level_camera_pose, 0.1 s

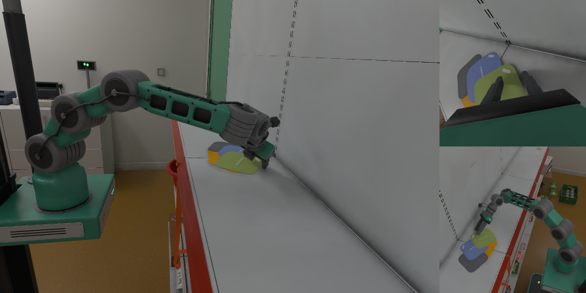R 157 341 865, 23 68 69, 78 29 -55, 50. Camera 1417, 2 33 95, 100 -6 0
R539585466523568569578529445050

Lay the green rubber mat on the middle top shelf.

hold
